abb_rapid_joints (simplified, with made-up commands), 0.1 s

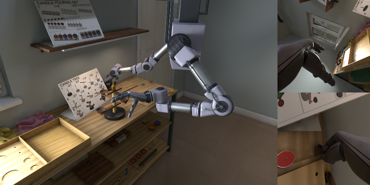R joints 34 11 44 7 -43 -29, 634 -424 53, -1 -33 -94, 96 25 -10, 0, tips 15 39 124, 21 52 125, 5 51 125, -11 40 63, -27 38 57. L joints -51 28 135 -74 -40 68, 314 365 309, 59 53 -61, -77 13 -62, 96, tips 15 12 123, 26 -105 124, 5 -106 125, -16 -106 122, -40 -102 103. Torso joints 561. Base. Camera 86 1252 851, 14 -89 -44, -99 -16 1
T_ROB_R: MoveAbsJ [34.0,11.2,43.8,6.7,-42.6,-28.6], v10, fine, tool0;
T_ROB_R: g_MoveTo 0.0;
T_ROB_R: Set_thumb [14.9,39.3,124.0];
T_ROB_R: Set_index [20.9,52.2,125.4];
T_ROB_R: Set_middle [5.0,51.3,125.2];
T_ROB_R: Set_ring [-11.3,39.9,63.4];
T_ROB_R: Set_little [-27.2,38.1,56.7];
T_ROB_L: MoveAbsJ [-51.4,27.9,134.6,-74.4,-39.6,68.1], v10, fine, tool0;
T_ROB_L: g_MoveTo 96.0;
T_ROB_L: Set_thumb [15.0,12.0,123.1];
T_ROB_L: Set_index [25.9,-105.4,124.4];
T_ROB_L: Set_middle [5.0,-106.2,125.3];
T_ROB_L: Set_ring [-16.1,-106.4,121.7];
T_ROB_L: Set_little [-39.7,-102.0,103.2];
Set_torso [560.7];
Set_base [0.0,0.0,0.0];

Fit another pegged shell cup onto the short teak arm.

T_ROB_R: MoveAbsJ [31.5,11.4,50.6,6.5,-47.0,-27.7], v300, fine, tool0;
T_ROB_R: Set_thumb [19.6,71.0,108.0];
T_ROB_R: Set_index [19.7,34.9,118.1];
T_ROB_R: Set_middle [5.0,35.0,116.6];
T_ROB_R: Set_ring [-11.3,39.9,61.1];
T_ROB_R: Set_little [-27.2,38.1,54.8];
T_ROB_L: Set_thumb [15.0,11.9,123.1];
Set_base [-0.1,0.2,0.0];
